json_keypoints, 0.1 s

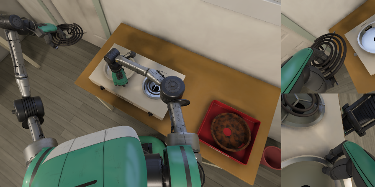R 521 29 84, 34 14 -93, -88 -29 -37, 2, tips 14 37 125, 23 54 126, 6 54 125, -10 43 55, -22 42 51. L 626 314 313, -10 7 -99, -89 44 12, 28, tips 14 -26 123, 24 -74 124, 6 -64 124, -10 -43 56, -22 -42 51. Base. Camera 129 -112 888, 35 4 -94, -3 -100 -6
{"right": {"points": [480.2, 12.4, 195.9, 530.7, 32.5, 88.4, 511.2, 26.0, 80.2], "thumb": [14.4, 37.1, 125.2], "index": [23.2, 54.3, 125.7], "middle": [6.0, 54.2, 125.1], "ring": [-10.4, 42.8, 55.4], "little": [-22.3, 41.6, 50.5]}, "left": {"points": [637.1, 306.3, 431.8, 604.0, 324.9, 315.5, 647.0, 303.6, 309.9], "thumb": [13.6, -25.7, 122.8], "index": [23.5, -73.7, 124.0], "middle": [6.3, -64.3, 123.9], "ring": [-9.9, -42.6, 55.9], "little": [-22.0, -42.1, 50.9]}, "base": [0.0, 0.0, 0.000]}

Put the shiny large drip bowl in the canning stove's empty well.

{"right": {"points": [477.6, 11.0, 197.4, 529.8, 31.6, 90.5, 507.5, 24.2, 81.2], "thumb": [14.3, 36.1, 125.2], "index": [23.2, 57.3, 125.7], "middle": [6.0, 57.2, 125.1], "ring": [-10.6, 43.0, 55.2], "little": [-21.9, 41.6, 50.4]}, "left": {"points": [636.0, 306.1, 433.5, 610.4, 321.0, 316.1, 639.9, 306.4, 312.5], "thumb": [17.6, -45.7, 117.8], "index": [21.5, -56.1, 120.1], "middle": [6.1, -59.3, 121.9], "ring": [-10.1, -42.7, 55.7], "little": [-21.6, -42.2, 51.0]}, "base": [-0.1, 0.1, 0.000]}
